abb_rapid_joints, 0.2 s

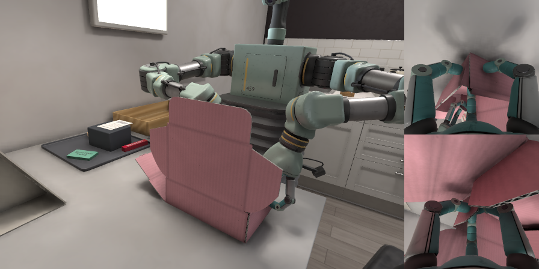R joints 82 14 -93 97 -154 97 141, 565 7 38, 44 5 -90, -11 99 0, 0, tips 0 -11 132, 4 5 132, -6 4 132. L joints 87 53 -99 117 -121 76 106, 470 206 37, 16 -23 -96, 48 87 -13, 39, tips 0 31 134, 22 -13 132, -23 -14 131. Torso joints 326. Base. Camera 978 379 381, -76 -56 -34, -61 79 5
T_ROB_R: MoveAbsJ [81.8,14.2,-93.4,97.2,-154.0,96.5,140.9], vmax, fine, tool0;
T_ROB_R: g_MoveTo 0.3;
T_ROB_R: Set_thumb [0.0,-10.9,132.0];
T_ROB_R: Set_index [4.1,4.8,132.0];
T_ROB_R: Set_middle [-5.9,4.0,132.3];
T_ROB_L: MoveAbsJ [87.1,53.5,-98.8,116.8,-121.0,76.2,105.8], vmax, fine, tool0;
T_ROB_L: g_MoveTo 39.5;
T_ROB_L: Set_thumb [0.0,31.3,133.7];
T_ROB_L: Set_index [22.1,-12.8,132.1];
T_ROB_L: Set_middle [-22.6,-13.6,130.7];
Set_torso [326.1];
Set_base [0.0,0.0,0.0];

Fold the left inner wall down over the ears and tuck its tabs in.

T_ROB_R: MoveAbsJ [81.3,14.0,-93.6,96.9,-153.8,96.1,140.7], vmax, fine, tool0;
T_ROB_R: g_MoveTo 9.2;
T_ROB_R: Set_thumb [0.0,4.4,119.8];
T_ROB_R: Set_index [-13.8,-7.8,111.6];
T_ROB_R: Set_middle [14.6,-8.6,111.6];
T_ROB_L: MoveAbsJ [88.9,51.0,-101.2,115.6,-122.3,80.3,104.5], vmax, fine, tool0;
T_ROB_L: g_MoveTo 24.0;
T_ROB_L: Set_thumb [0.0,17.4,126.0];
T_ROB_L: Set_index [13.1,-6.6,125.0];
T_ROB_L: Set_middle [-13.1,-5.7,125.1];
Set_base [0.1,0.0,0.0];
